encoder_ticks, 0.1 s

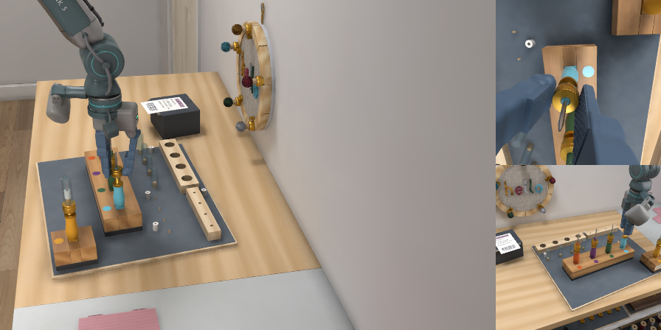R joints -16 31 118 2 30 -70, 483 135 147, 0 1 -100, -100 8 0, 24. Torso joints 249. Base. Camera 625 -1000 822, 11 86 -51, 99 -10 4
1864,2406,3394,2066,2388,1247,24,249,0,0,2048

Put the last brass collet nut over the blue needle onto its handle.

1863,2415,3395,2066,2378,1247,0,249,0,0,2048
